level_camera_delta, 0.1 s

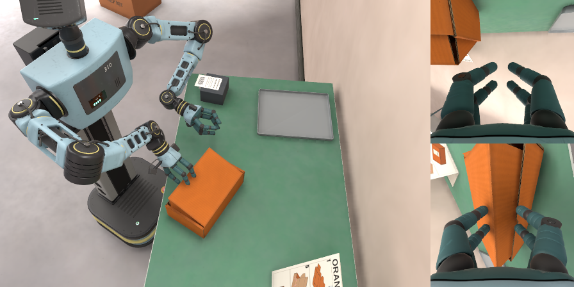R -115 1094 604, 53 77 -36, -65 64 41, 44, tips 19 -30 131, 19 30 131, -19 30 131, -19 -30 131. L -6 1067 815, 84 16 -51, 51 2 86, 16, tips 19 17 131, 19 -16 131, -19 -17 131, -19 16 131. Base. Camera 1220, 0 82 57, 100 0 0

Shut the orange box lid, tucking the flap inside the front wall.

R491514508525500537499t500501500m500500500r500503500 L500500500500500500499t500501500i500500500m500500500r500500500 B500500500
